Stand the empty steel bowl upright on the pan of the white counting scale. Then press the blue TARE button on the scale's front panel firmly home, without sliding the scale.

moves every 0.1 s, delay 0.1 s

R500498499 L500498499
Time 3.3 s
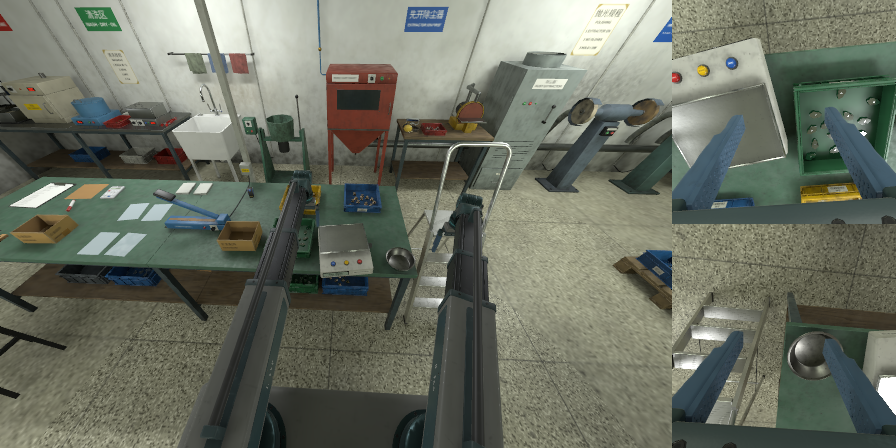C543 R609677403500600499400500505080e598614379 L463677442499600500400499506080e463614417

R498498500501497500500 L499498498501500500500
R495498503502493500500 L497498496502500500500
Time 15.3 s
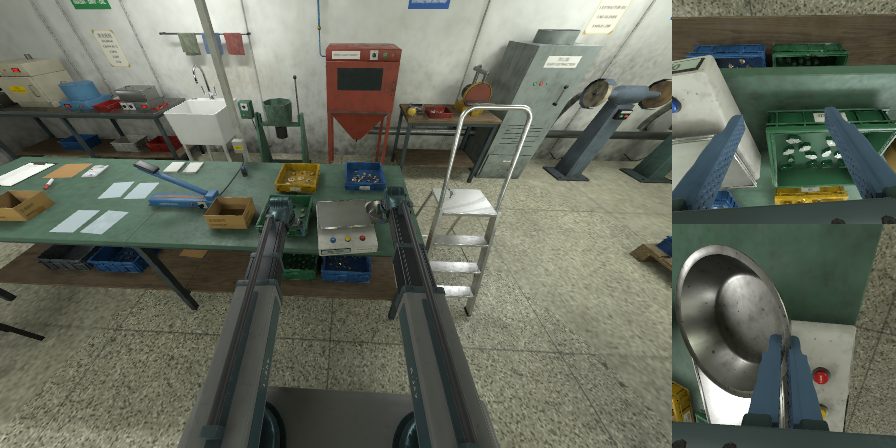C543 R546671443502590544496544410005e544614390 L449673423499593538400500497080e451614373

R453497518501495500500
R453497518501495500500
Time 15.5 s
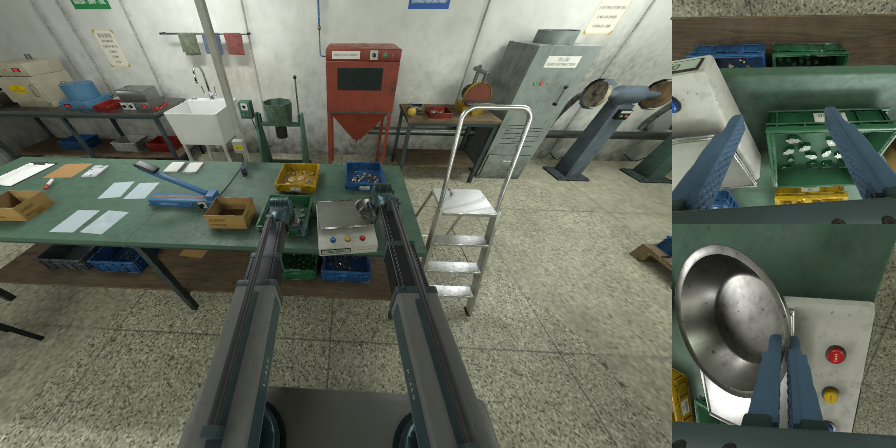C543 R535671448500590544500544410005e536614394 L449673423499593538400500497080e451614373

R453497517501495500500
R454497517501496501500
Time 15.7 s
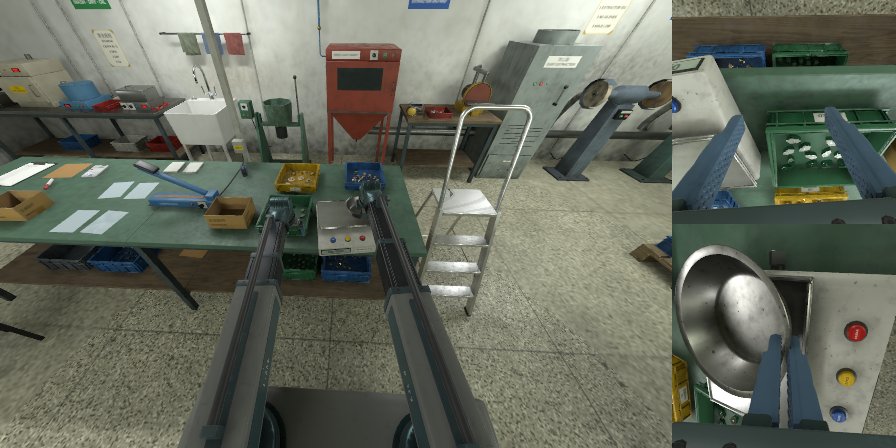C543 R524671452499590544504544411005e528614398 L449673423499593538400500497080e451614373

R463497513501497501500
R475497509501497500500
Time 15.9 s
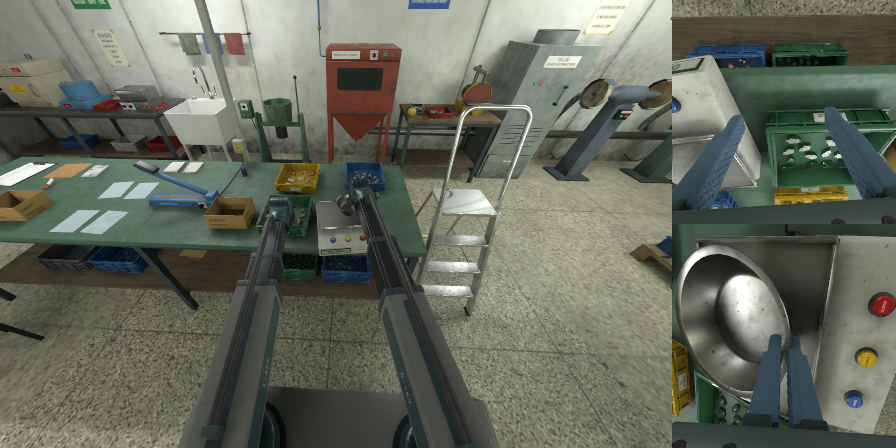C543 R514671456497589545506545411005e520614402 L449673423499593538400500497080e451614373

R488497504
hold
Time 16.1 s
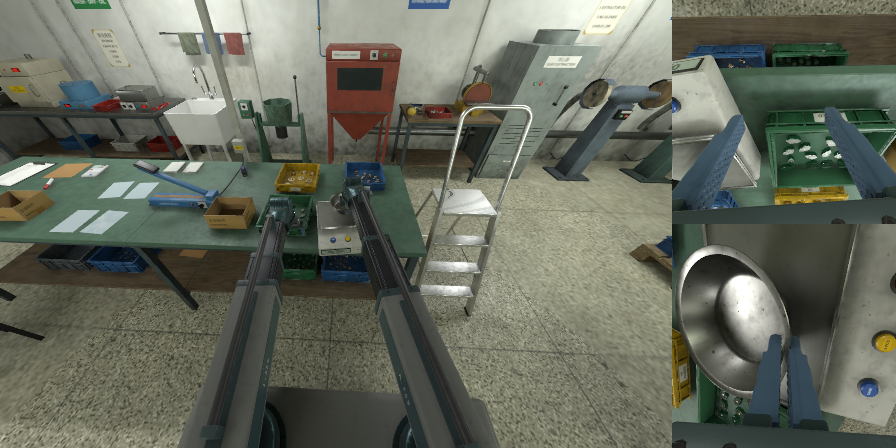C543 R507671459496589545509545411005e514614405 L449673422499593538400500497080e451614373

hold
hold
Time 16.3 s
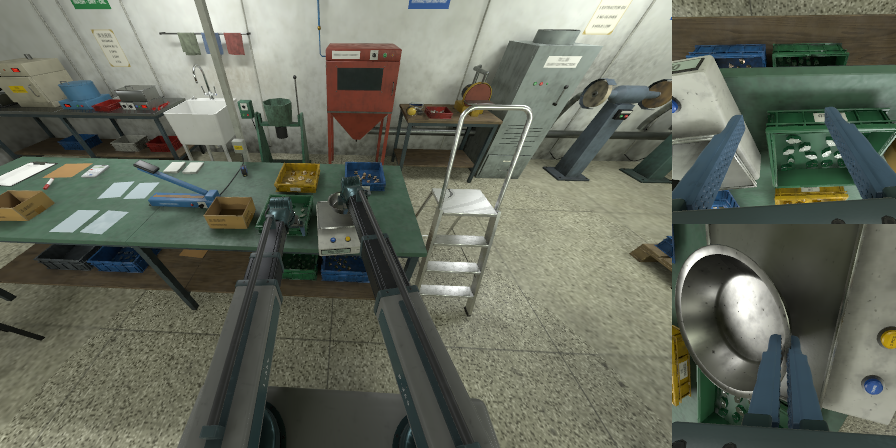C543 R507671459496589545509545411005e514614405 L449673422499593538400500497080e451614373

hold
hold
R501498499
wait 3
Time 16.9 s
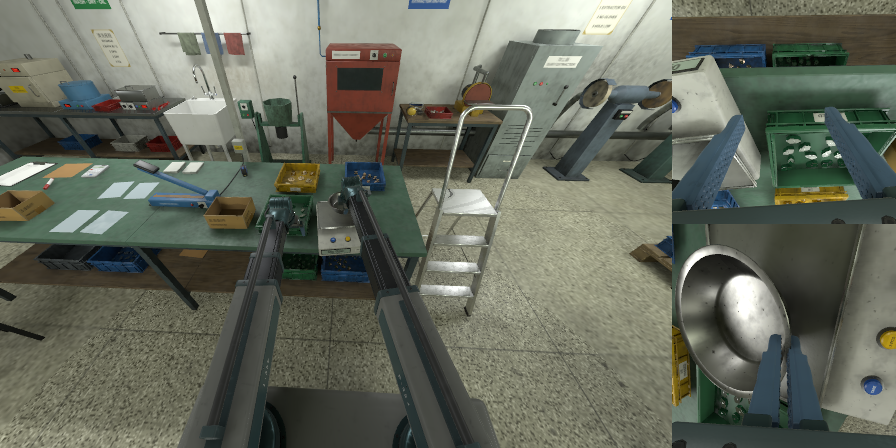C543 R507671459496589545509545411005e514614405 L449673422499593538400500497080e451614373

R500500499 L500500499
R500507499e500509501 L500507499e500509501
R500515499e500517501 L500515499e500517501
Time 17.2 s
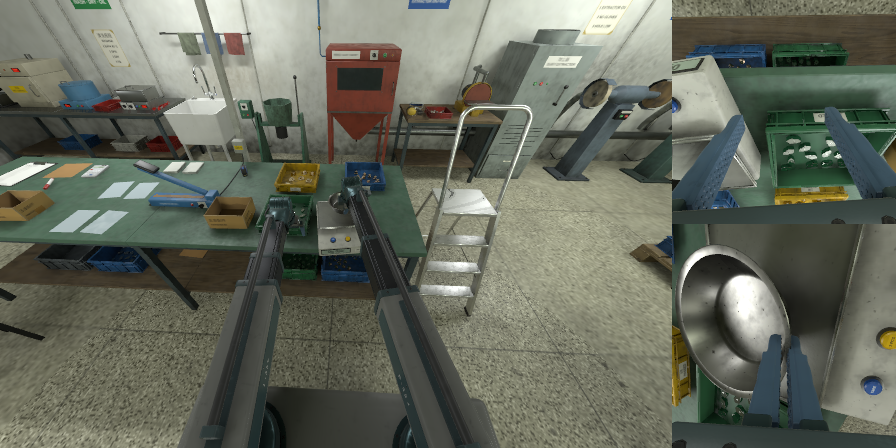C543 R507671459496589545509545411005e514614405 L449673423499593538400500497080e451614373

R500519500e500521501 L500520500e500521501
R500517500e501520501 L500518499e500520501
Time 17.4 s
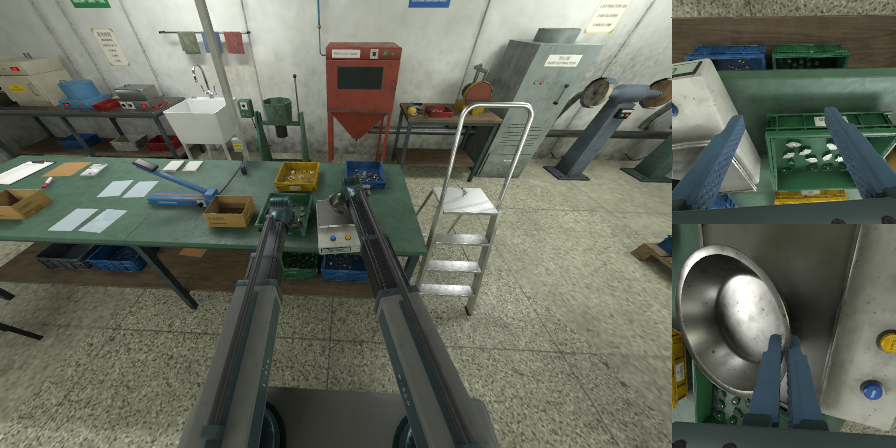C543 R507671459496589545509545411005e514616405 L449673423499593538400500497080e451616374

R501511499e501514500 L500512499e500514500
hold
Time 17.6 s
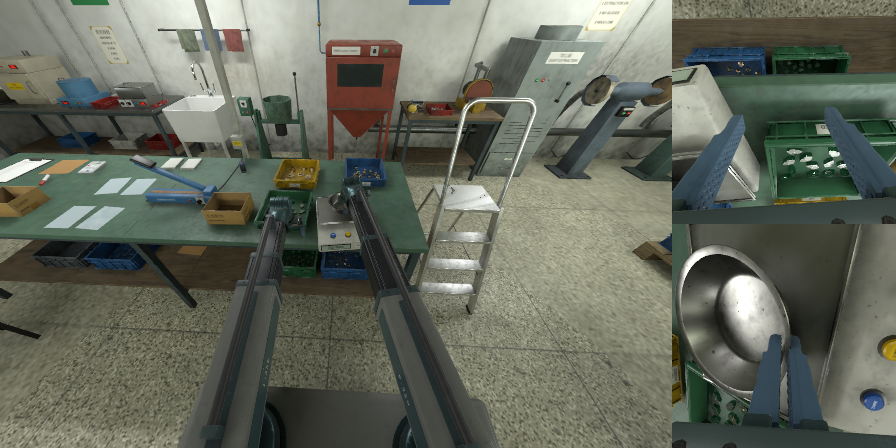C543 R507670459496589546509546412005e514615404 L449673422499593538400500497080e451615373

hold
hold
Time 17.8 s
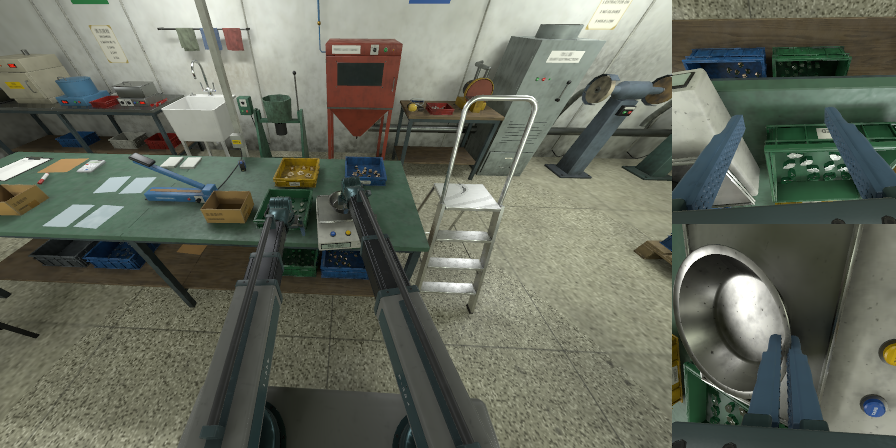C543 R508670459496588546509547412005e515614404 L449673423499593538400500497080e451614374

R500499499
hold
R500500499499500500533
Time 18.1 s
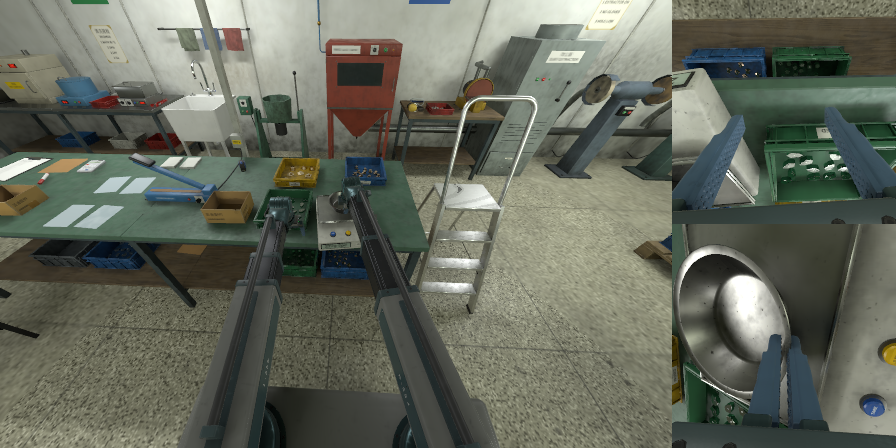C543 R508670459496589546509546412005e515614404 L449673423499593538400500497080e451614374

hold
hold
hold
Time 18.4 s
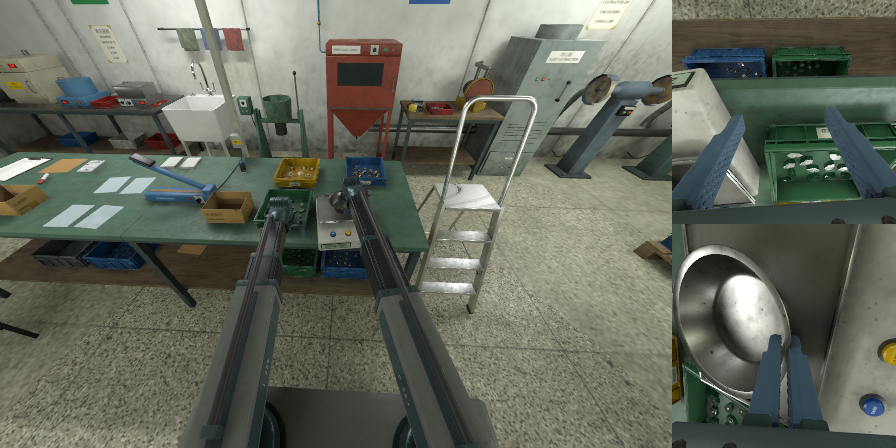C543 R507670459496589546509546412011e514614404 L449673423499593538400500497080e451614374

hold
hold
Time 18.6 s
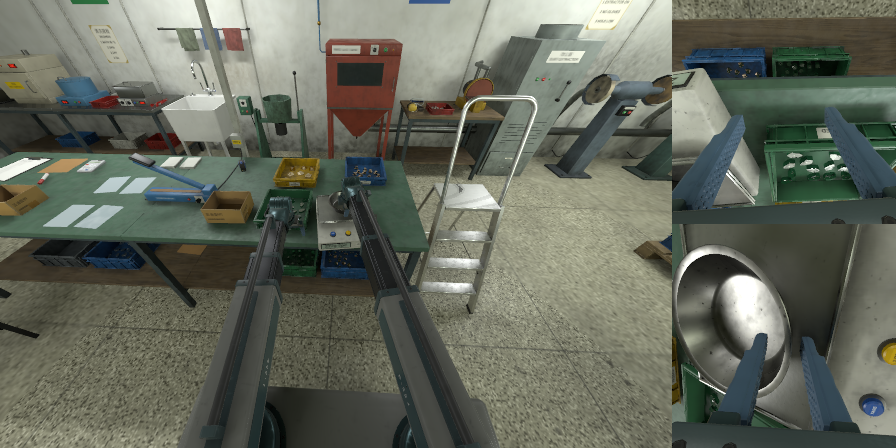C543 R507671459496589545509545411038e514614405 L449673423499593538400500497080e451614374

R500497499501500500500
R501493499505500501500
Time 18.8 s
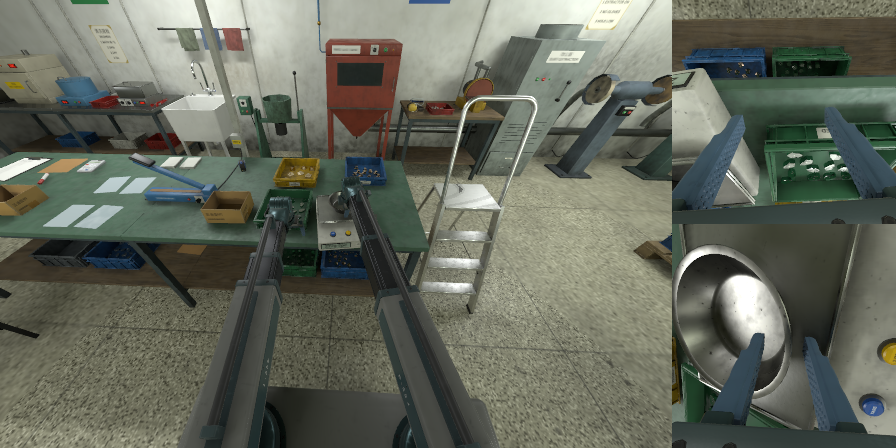C543 R507671459496589545509545411038e514614405 L449673423499593538400500497080e451614374

R501488497509500501500
R500483491513500501500
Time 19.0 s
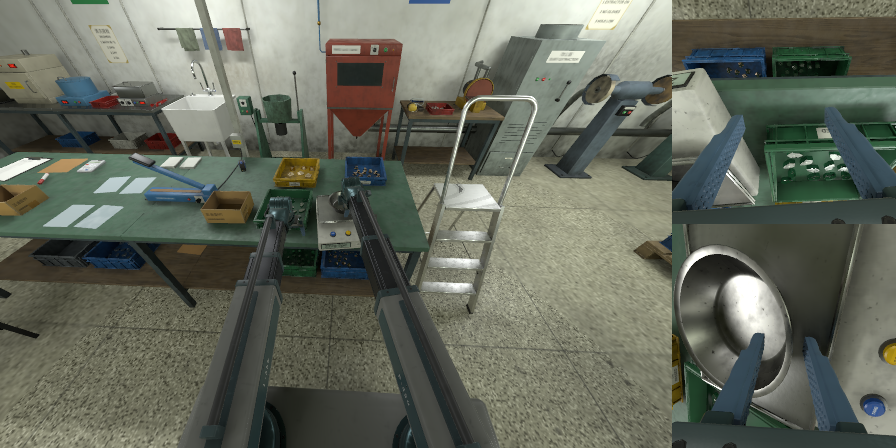C543 R508670459496588548508548413038e515614403 L449673423499593538400500497080e451614374

R497483481512500501500
R490492465504500501500
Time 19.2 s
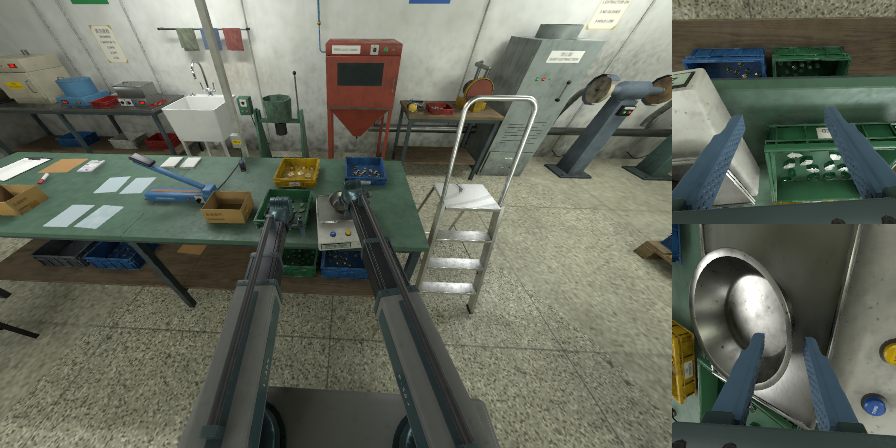C543 R507667457495583556508556418038e515614397 L449673423499593538400500497080e451614374

R482504455496500500462
R475511454489500499500
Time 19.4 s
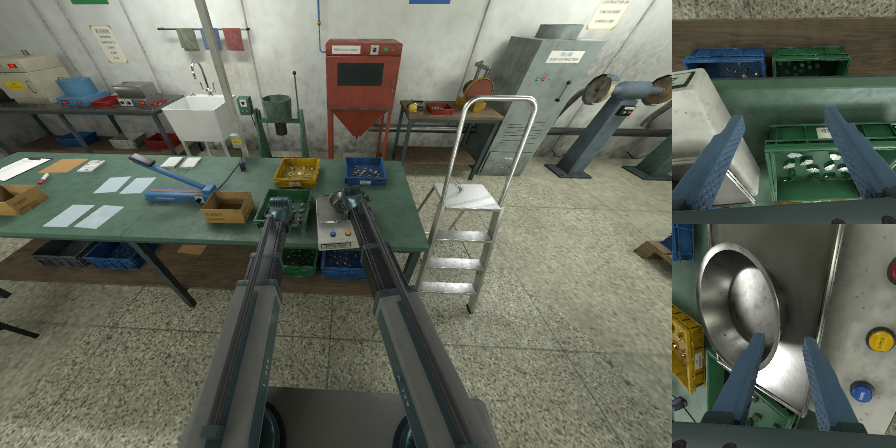C543 R504665448494581558508559419038e512614384 L449673423499593538400500497080e451614374

R472514460487500498500
R477511472488500499500
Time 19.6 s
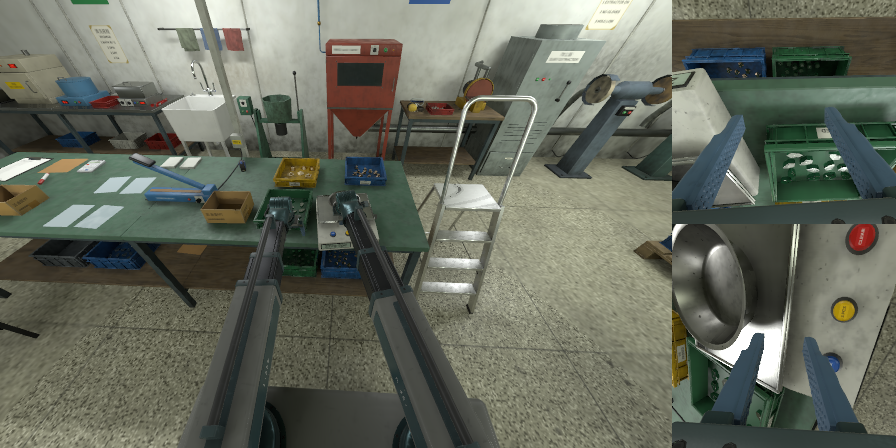C543 R500668440495585553508553416038e509614381 L449673423499593538400500497080e451614374

R485507483491500500500
R493503492
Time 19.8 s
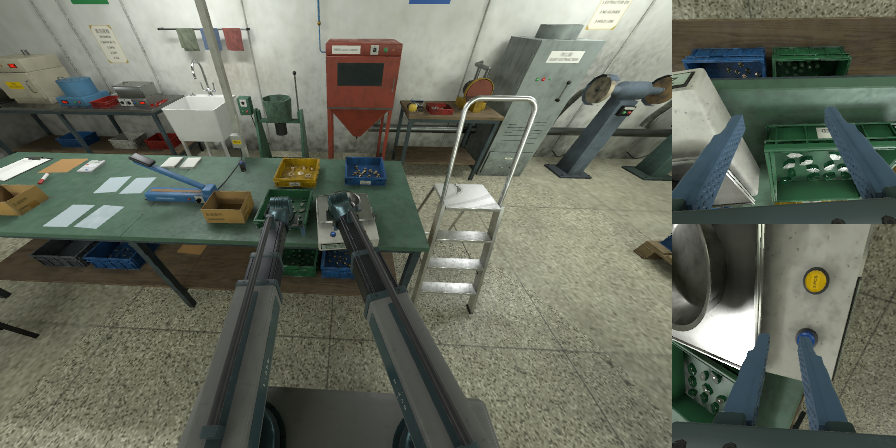C543 R495670434496589545509546411021e504614380 L449673423499593538400500497080e451614374

hold
hold
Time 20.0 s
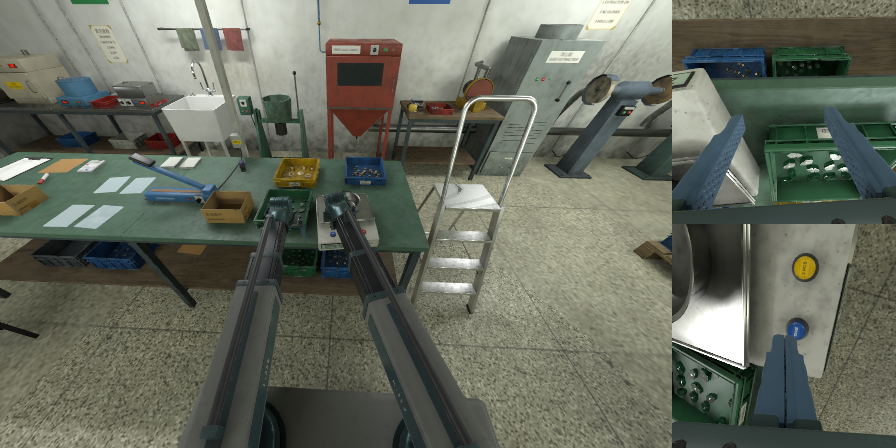C543 R493672432496591542509542410000e503614380 L449673423499593538400500497080e451614374

hold
hold
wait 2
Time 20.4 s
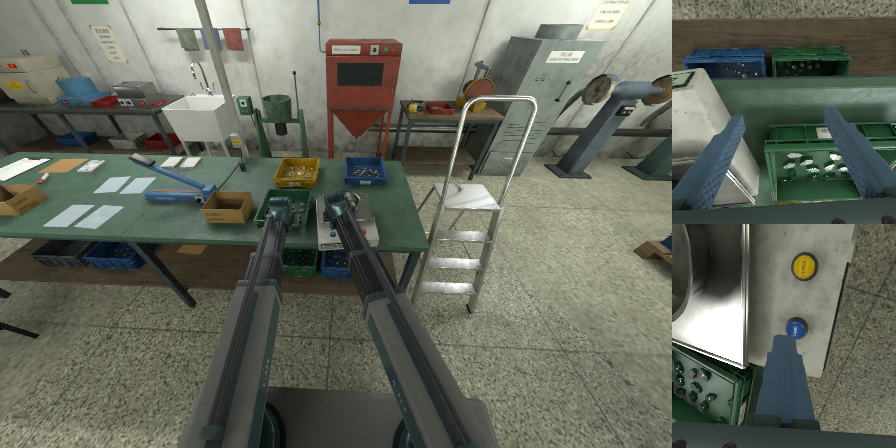C543 R493672432496591542509542410000e503614380 L449673423499593538400500497080e451614374

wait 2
R500500500 L501499499
R500505500e499506502 L501504499e500506500
R500512499e499513501 L500511499e500513500
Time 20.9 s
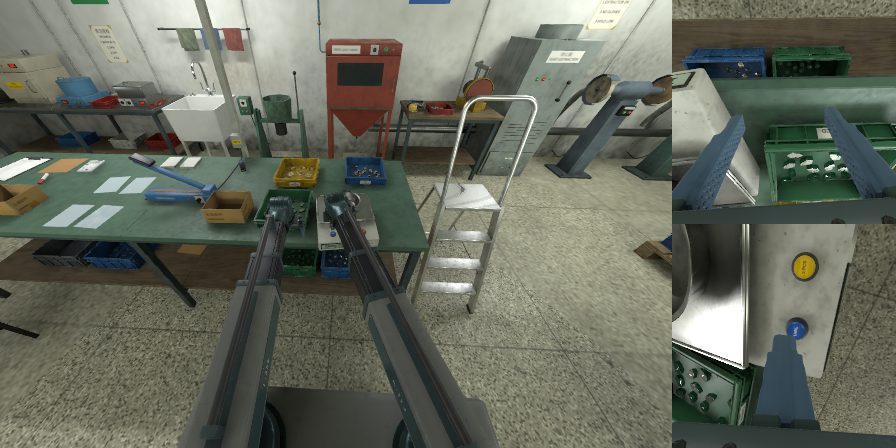C543 R493672432496591542509542410000e503614381 L449673423499593538400500497080e451614374

R500515499e499517501 L500515499e500517501
R500513499500500500500e499514501 L500513499e500514501
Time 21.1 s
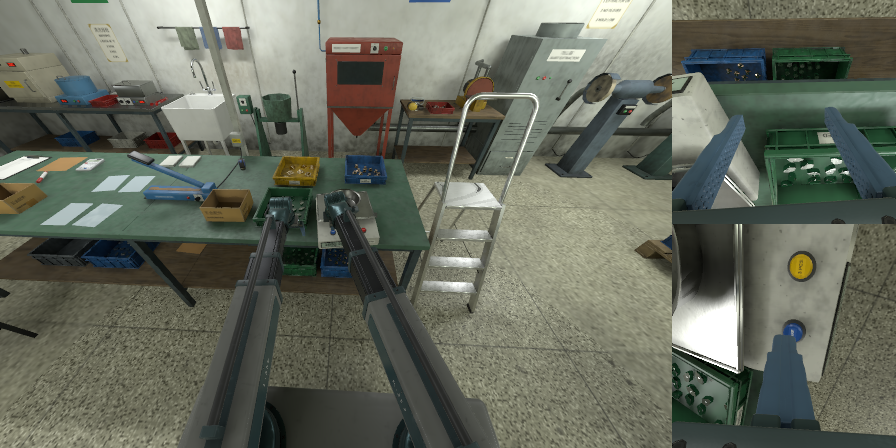C543 R492672432496591542509542410000e503613381 L449673423499593538400500497080e451613374

hold
hold
